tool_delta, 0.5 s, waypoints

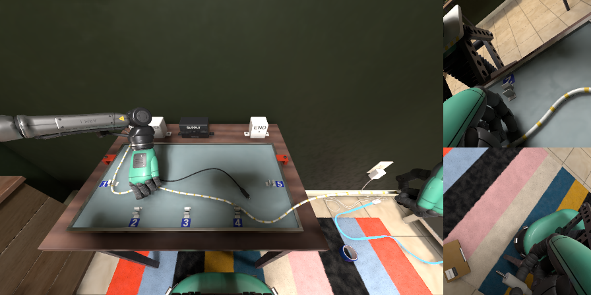R 432 338 172, 1 85 53, 1 53 -85, 0, tips 18 36 106, 19 57 107, 6 45 63, -10 43 56, -22 41 51. L -233 431 233, 0 100 -1, -12 1 99, 11, tips 17 -27 107, 18 -63 108, 6 -44 74, -10 -40 66, -21 -39 59. Base. Head 0 35. Camera 430, 0 72 69, 100 0 0

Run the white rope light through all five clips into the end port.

R500500500t502517491i504483487m500499500r500500500l501499502 L500500505500500500490t500494500i501509500m500500500r500500500l501500499 B500500499
